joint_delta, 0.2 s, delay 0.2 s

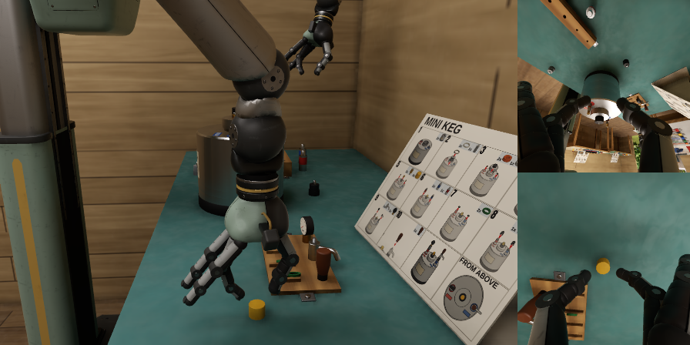R joints 77 69 -124 92 -44 -6 -81, 392 -485 53, 0 0 -100, -98 -21 0, 37, tips 0 -28 145, 23 102 129, 0 26 147, -23 101 131. L joints 110 23 -140 60 -66 60 -100, 605 254 345, -29 -30 -91, 71 -70 0, 38, tips 0 29 145, 23 -100 132, 0 -27 147, -23 -101 130. Torso joints 826. Base. Camera 355 -1030 388, 7 96 -28, 100 -7 0

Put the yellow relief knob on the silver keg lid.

R463484518479517498498501t500499500i500501500m500501500r500502498 L499500500499501500500501t500500500i500497498m500500500r500499499 B500500500
